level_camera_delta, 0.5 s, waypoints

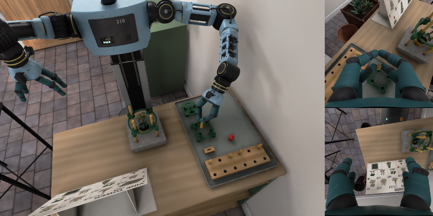R -440 505 453, 0 100 0, 99 0 16, 112, tips 19 -66 131, 19 66 131, -19 66 131, -19 -66 131. L 126 742 476, -47 71 -52, -74 0 67, 0, tips 19 6 131, 19 -7 130, -19 -12 131, -19 12 131. Base. Camera 951, -5 81 59, 100 6 0

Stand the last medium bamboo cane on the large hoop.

R500500500500500500500t500500500i500500500m500500500r500500500 L305457571500554500500t500499499i500503498m500506498r500494498 B500500500
